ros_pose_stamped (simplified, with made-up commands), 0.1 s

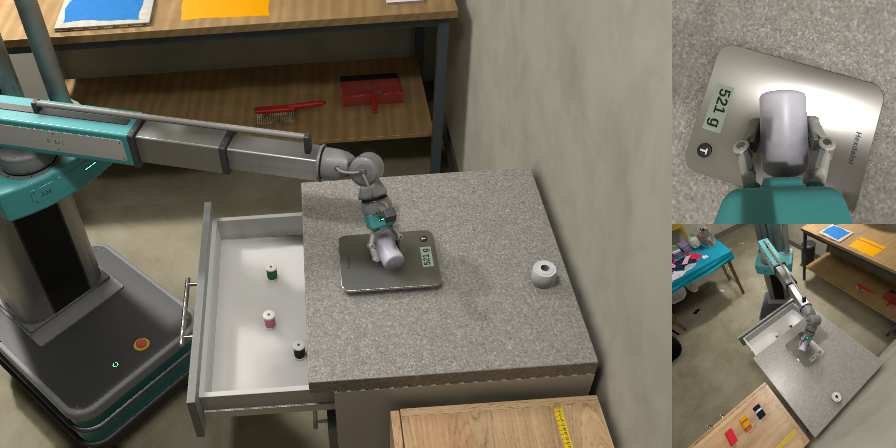R 919 349 908, 53 -27 -80, -44 -90 1, 48. Camera 1687 -599 2209, -50 51 -70, 74 67 -4
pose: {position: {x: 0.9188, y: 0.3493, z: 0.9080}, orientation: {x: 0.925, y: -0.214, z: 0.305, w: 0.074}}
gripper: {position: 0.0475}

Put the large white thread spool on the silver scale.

pose: {position: {x: 0.9189, y: 0.3493, z: 0.9068}, orientation: {x: 0.926, y: -0.215, z: 0.302, w: 0.073}}
gripper: {position: 0.0626}
